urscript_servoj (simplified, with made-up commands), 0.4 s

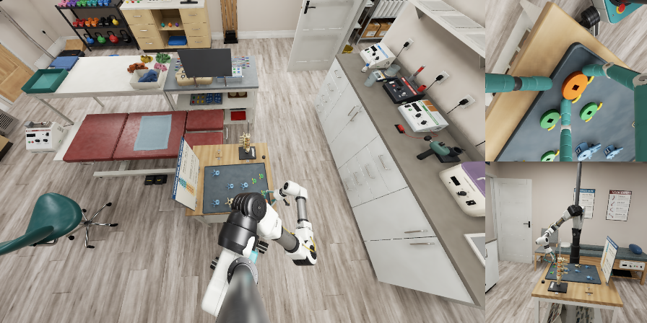R joints -52 -13 71 102 -112 83 69, -71 -426 811, 33 18 -92, 81 45 38, 46, tips 0 -25 168, 28 15 200, -27 15 200. Torso joints 525. Base. Head -69 61. Camera -10 -68 2031, 17 -44 -88, -94 -35 0
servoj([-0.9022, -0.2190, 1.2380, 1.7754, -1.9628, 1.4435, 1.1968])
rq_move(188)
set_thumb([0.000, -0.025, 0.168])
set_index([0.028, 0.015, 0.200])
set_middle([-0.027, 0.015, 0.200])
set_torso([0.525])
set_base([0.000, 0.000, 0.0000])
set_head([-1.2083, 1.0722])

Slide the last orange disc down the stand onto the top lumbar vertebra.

servoj([-0.9135, -0.2209, 1.2435, 1.7976, -1.9552, 1.4549, 1.2108])
rq_move(211)
set_index([0.024, 0.014, 0.200])
set_middle([-0.022, 0.012, 0.199])
set_base([0.000, 0.000, -0.0001])
